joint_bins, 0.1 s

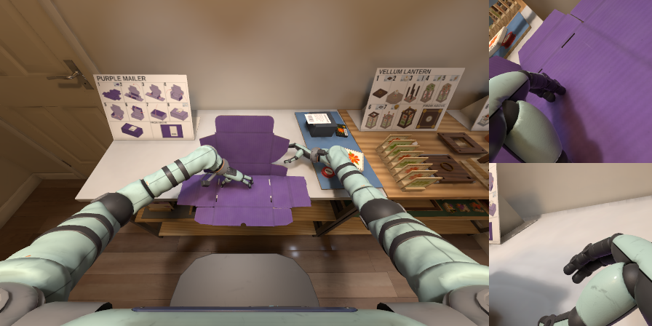R joints 40 27 -17 42 132 -71 -2, 570 -173 851, -21 89 -41, 97 23 0, 49, tips 13 8 104, 18 70 105, 3 70 105. L joints 44 28 -51 81 97 -72 -29, 440 34 806, -3 -1 -100, 1 100 -1, 81, tips 13 20 98, 17 -96 99, 1 -99 97. Torso joints 291. Base. Head 0 49. Camera 108 1 1412, 60 0 -80, 0 -100 0

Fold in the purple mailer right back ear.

122 129 126 140 126 130 132 155 128 128 128 128 128 128 128 128 128 128 128 128 128 128 128 128 255 128 129 128 128 127 128 128 127 127 128 128 128 128 128 128
